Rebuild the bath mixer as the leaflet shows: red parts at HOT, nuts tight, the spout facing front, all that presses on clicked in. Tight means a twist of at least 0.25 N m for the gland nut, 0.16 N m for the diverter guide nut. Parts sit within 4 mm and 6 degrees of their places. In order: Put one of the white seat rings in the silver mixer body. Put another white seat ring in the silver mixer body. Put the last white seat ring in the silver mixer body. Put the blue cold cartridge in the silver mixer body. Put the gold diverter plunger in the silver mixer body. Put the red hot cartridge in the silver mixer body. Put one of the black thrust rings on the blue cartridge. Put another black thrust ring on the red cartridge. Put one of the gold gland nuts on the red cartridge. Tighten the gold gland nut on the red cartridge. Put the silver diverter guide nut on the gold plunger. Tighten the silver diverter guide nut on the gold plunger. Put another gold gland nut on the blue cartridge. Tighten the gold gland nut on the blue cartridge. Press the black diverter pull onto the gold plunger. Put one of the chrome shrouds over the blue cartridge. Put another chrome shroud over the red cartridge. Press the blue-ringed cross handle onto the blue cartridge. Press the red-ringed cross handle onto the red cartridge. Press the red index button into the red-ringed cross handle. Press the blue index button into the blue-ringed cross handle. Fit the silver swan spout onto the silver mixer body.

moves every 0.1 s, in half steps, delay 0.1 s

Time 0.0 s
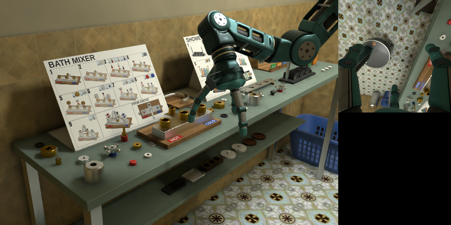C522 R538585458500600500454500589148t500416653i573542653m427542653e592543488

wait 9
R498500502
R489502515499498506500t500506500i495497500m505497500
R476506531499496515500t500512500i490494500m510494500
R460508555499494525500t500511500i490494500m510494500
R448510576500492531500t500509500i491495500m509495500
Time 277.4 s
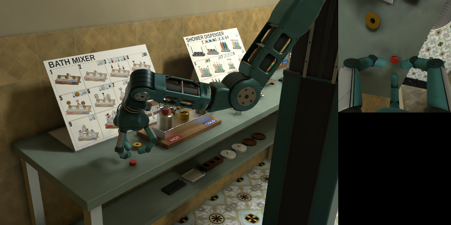C522 R475619467500600501554500416020t500475637i513508632m487507632e549569465

hold
hold
hold
hold
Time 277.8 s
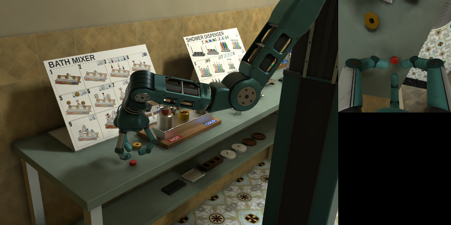C522 R475619467500600500554500416031t500476636i521512637m479512637e549569465

R498516502
R498534502
R498538502
R500532500
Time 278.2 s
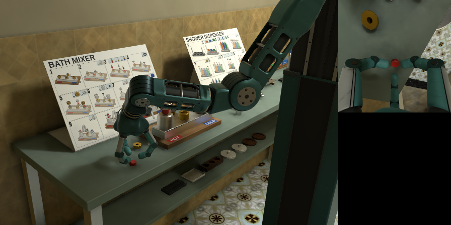C522 R475624467501600500554500416031t500476636i521512637m479512637e549569466

R500518500498500502500
hold
R500500500
R500500500
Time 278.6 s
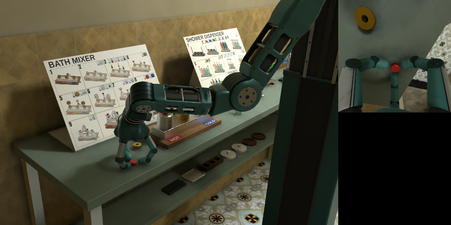C522 R475627467500600500554500416031t500476636i521512637m479512637e550569466

hold
hold
hold
R500500498
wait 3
Rt500506500i495497500m505497500
hold
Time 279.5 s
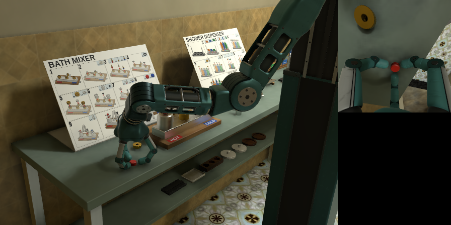C522 R475627467500600500554500416029t500477636i520512637m480512637e549569466

Rt500505500
Rt500504500i495497500m505497500
Rt500503500i495497500m505497500
Rt500503500
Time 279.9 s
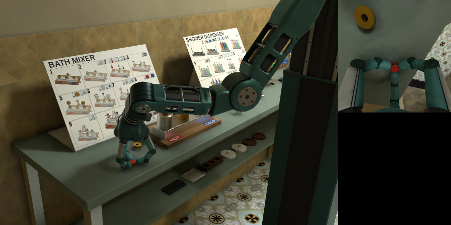C522 R475627467499600500554500416017t500483637i515508637m485509637e549569466

Rt500500498i497498497m503498497
Rt500503496i494496494m506497494
Rt500505495i491495492m509495492
Rt500505497i492495494m508495494
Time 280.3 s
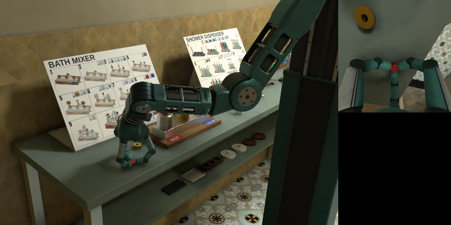C522 R475627467500600500554500416016t500483635i514508636m486508636e549569466

R500492502
R500476502
R504454509
R513434524
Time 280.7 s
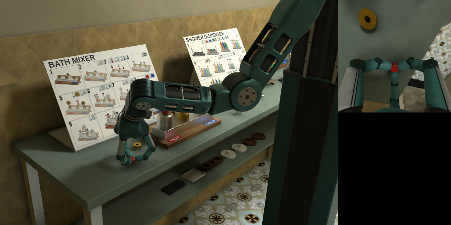C522 R475622468499600500554500416016t500483635i514508636m486508636e550569466

R525428544
R535430560
R539438570
R542446575
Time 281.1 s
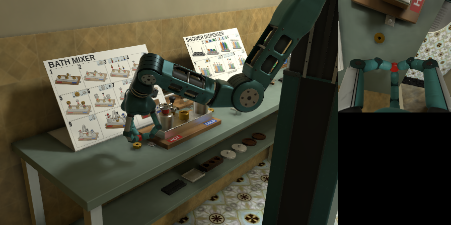C522 R482607479499600499554500416016t500483635i514508636m486508636e554572471

R542450579
R542452579
R542452577
R544454577
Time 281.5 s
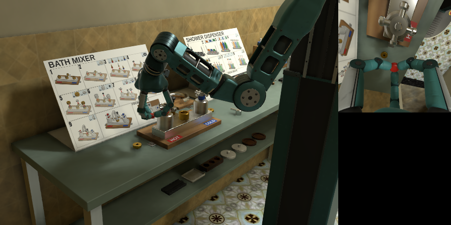C522 R491597496499600499554500416016t500483635i514508636m486508636e557573477

R539460570
R530468557
R520476539
R513486522
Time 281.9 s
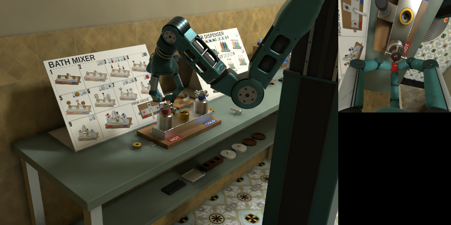C522 R497590508499600499554500416016t500483635i514508636m486508636e558573482

R506494509
hold
R500498500
hold
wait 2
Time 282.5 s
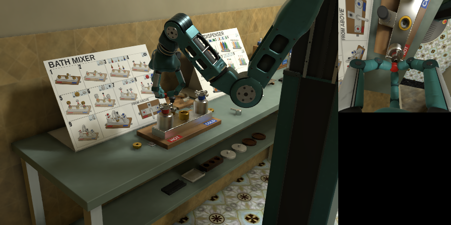C522 R498589509500600500554500416016t500483635i514508636m486508636e557573483

R502510500t500508495i488492490m512492491
R504520499t500513491i482488484m518488484
R506526499i482488484m518488484
R504524499i481488483m518488484
R502520500i481488483m518488484
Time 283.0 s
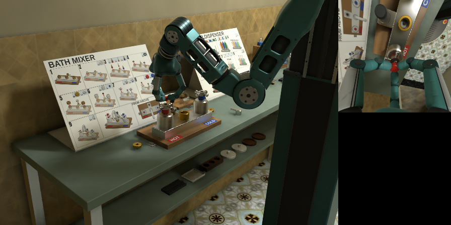C522 R499593509500600500554500416016t500484635i514508636m486508636e561574482

R500512500i481488483m518488484
R500506500i481488483m518488484
Ri481488483m518488484
Ri481488483m518488484
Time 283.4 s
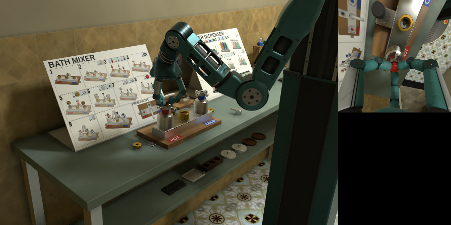C522 R499595509499600500554500416016t500484635i514508636m486508636e562575482

Ri482488483m518488484
R500502500i482488483m518488484
R500510500i482488483m518488484
R500518500i482488483m518488484
R500526500i482488484m518488484
R500534500i482488484m518488484
hold
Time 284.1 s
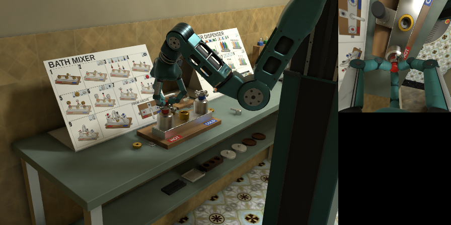C522 R499596509498600500554501416016t500483634i514508635m486508635e562575481

R500528500
R500514500
R500500500
R500498500
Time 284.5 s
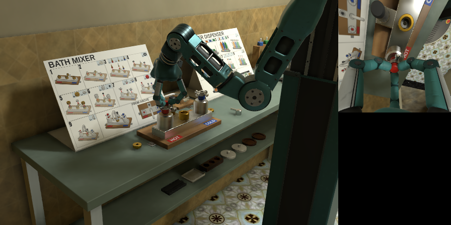C522 R499596509499600500554501416016t500483634i514508634m486508634e562575482

hold
hold
R500498500t500511493i485491489m515491489
Rt500504498i494497497m506497497
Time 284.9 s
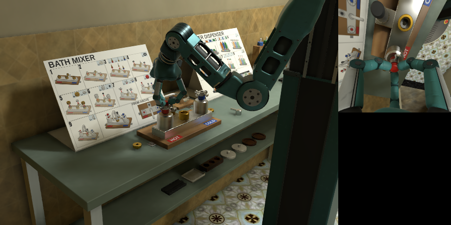C522 R499595509499600500554500416016t500483635i514508635m486508635e562575482

R500498500t500499500i501500500m500500499
R500494500t500498500m499501500
R500482500t500497500i502501500m498501500
R499468506500502500500t500497500i502501500m498501500
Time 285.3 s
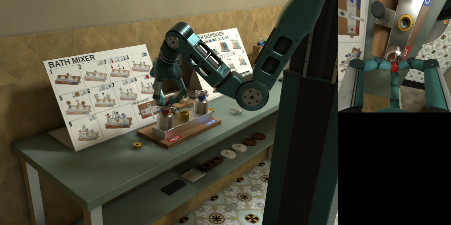C522 R499595509500600500554500416018t500482635i515508636m485509635e561575482

R502458530500504500500t500495500i505503500m495503500
R508460558500506498500t500496501i505503501
R515482583500508500500t500497501m496502501
R522508600500508500500
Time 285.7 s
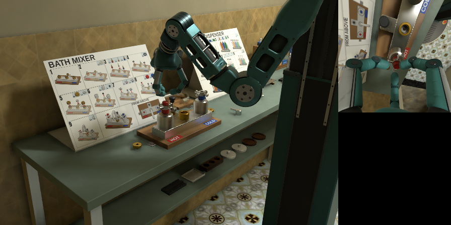C522 R500587517500600500551500414028t500477636i519511636m481511635e557572487

R529526602500508500500
R533532602502510500500t500499500
R538536596502510500500
R543536593502508500500
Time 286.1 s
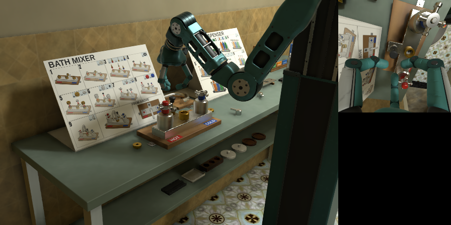C522 R506592538500600500545500411031t500476636i520512637m480512636e560572495

R547536593502508500500
R551536590502510500500
R556536587502510502500
R560538584502510502500
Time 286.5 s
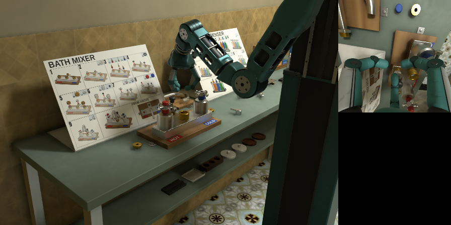C522 R516600558500600500539499408031t500476636i520512637m480512636e566572501

R562542577502510500500
R563546571500510500500
R559556562500510500500
R551564551502508500500
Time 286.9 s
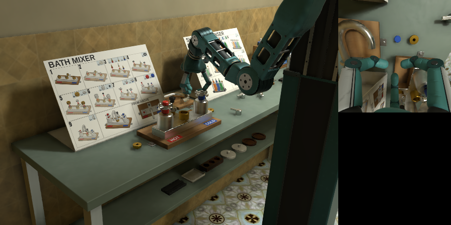C522 R529609574500600499532499405031t500476636i520512637m480512636e571572506

R535560532
R517548513502502500500
R505530503
R502516500
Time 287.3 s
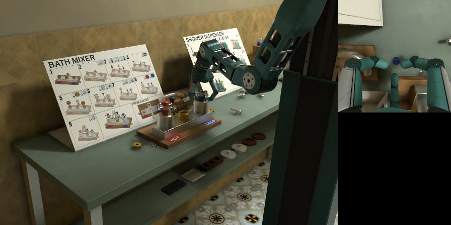C522 R535621579500600500529500404031t500476636i520512637m480512636e573572506

hold
hold
hold
R498510498
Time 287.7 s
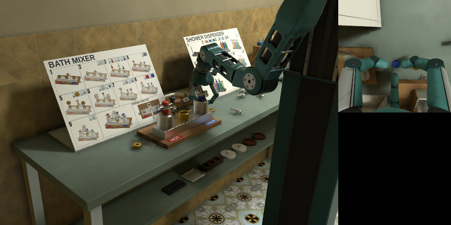C522 R535622579500600500529500404031t500476636i520512637m480512636e573572506

R498520498500500502500
R498524498
R500520500
R500512500
